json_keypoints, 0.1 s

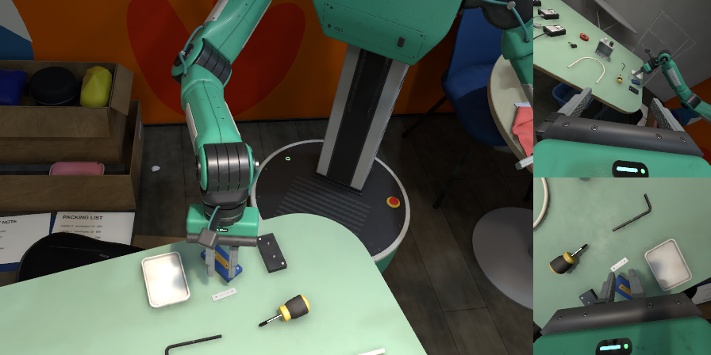R 779 -30 60, 23 12 -96, 41 -91 -2, 24. L 541 393 259, 65 -66 -38, -54 -75 37, 110. Camera 1179 172 828, -61 -22 -76, -43 90 9
{"right": {"points": [750.9, -45.0, 175.7, 769.6, -10.0, 60.3, 787.9, -50.2, 59.5]}, "left": {"points": [463.0, 472.1, 304.4, 505.7, 344.1, 283.6, 576.5, 441.7, 235.0]}}

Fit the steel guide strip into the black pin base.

{"right": {"points": [749.1, -40.9, 175.6, 772.9, -9.1, 60.2, 784.9, -52.3, 59.4]}, "left": {"points": [462.9, 472.2, 304.3, 505.7, 344.3, 283.5, 576.5, 441.9, 235.0]}}
